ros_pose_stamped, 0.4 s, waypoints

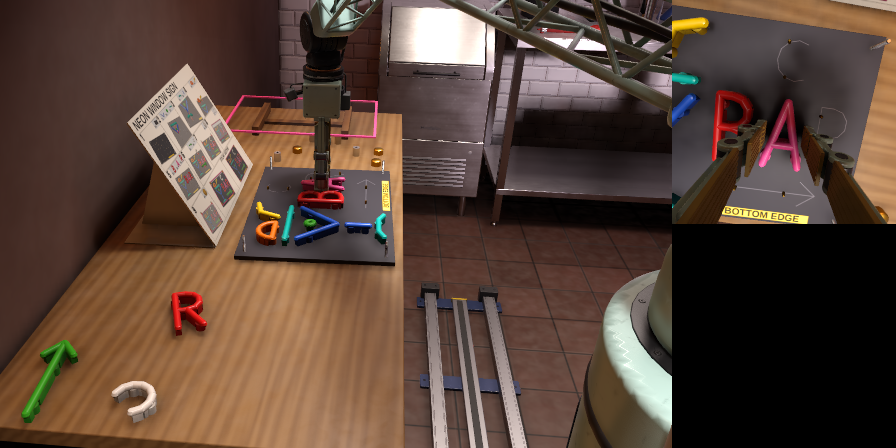R 1055 -313 47, 0 0 -100, 77 -64 0, 54. Base. Camera -88 520 694, 70 -53 -48, -60 -80 2
pose: {position: {x: 1.0545, y: -0.3127, z: 0.0475}, orientation: {x: -0.905, y: -0.426, z: 0.001, w: 0.000}}
gripper: {position: 0.0540}
base: {forward: 0.0000, left: 0.0000, turn_left: 0.000}

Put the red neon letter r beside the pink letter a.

pose: {position: {x: 1.0307, y: -0.3013, z: 0.0925}, orientation: {x: -0.905, y: -0.426, z: 0.000, w: 0.000}}
gripper: {position: 0.0500}
base: {forward: 0.0003, left: -0.0001, turn_left: 0.000}
